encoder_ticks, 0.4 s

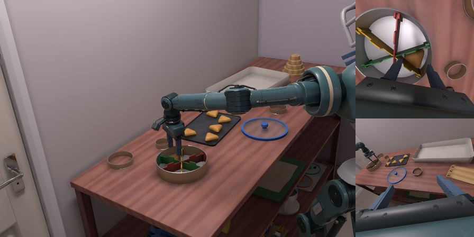R joints 51 59 -32 120 -75 59 -14, 444 -132 269, 32 83 -45, 91 -40 -9, 110. L joints 62 106 -81 68 -76 76 70, 208 733 68, 0 1 -100, 95 32 0, 63. Torso joints 396. Base. Camera -1124 880 864, 89 -11 -44, -16 -98 -7
2626,2725,1689,3412,1191,2720,1886,110,2753,3251,1122,2819,1182,2908,2840,63,396,0,0,2048

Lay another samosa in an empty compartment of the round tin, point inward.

2626,2724,1689,3412,1191,2720,1886,110,2744,3196,1238,2896,1108,2978,2837,66,396,0,0,2048
